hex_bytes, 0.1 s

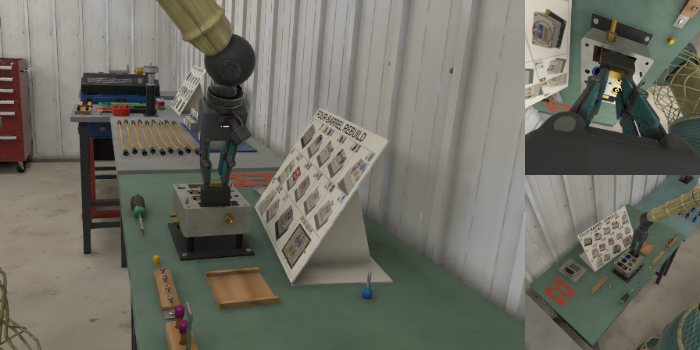R -80 247 954, -11 93 36, -96 -1 -29, 23. Base. Camera 413, 1 26 97, 100 -6 0

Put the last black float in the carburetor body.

80C80881C800800800FF6800800800
